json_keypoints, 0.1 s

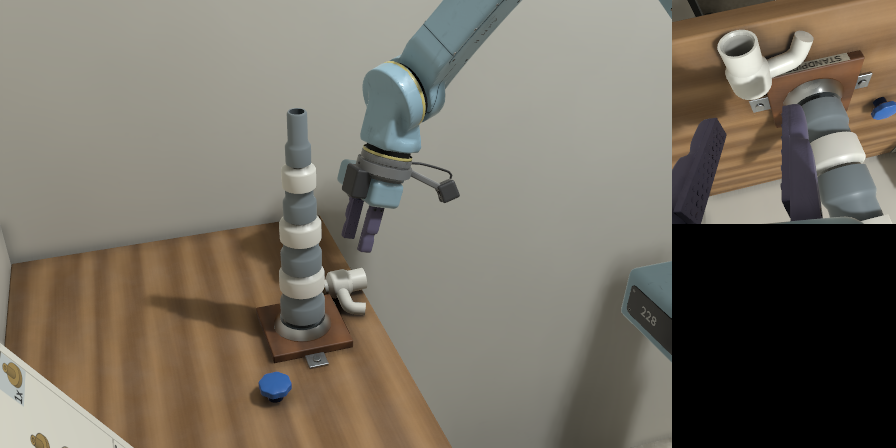R 543 -177 90, 30 17 -94, -12 98 14, 38. Base. Camera 825 607 625, -25 -81 -52, -95 30 0
{"arm": {"points": [506.9, -197.5, 202.8, 546.6, -205.4, 86.1, 539.8, -147.9, 94.6]}, "base": [0.0, 0.0, 0.000]}

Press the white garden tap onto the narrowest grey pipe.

{"arm": {"points": [513.1, -193.4, 184.0, 540.0, -207.7, 64.2, 538.5, -149.7, 71.3]}, "base": [0.0, -0.1, 0.000]}
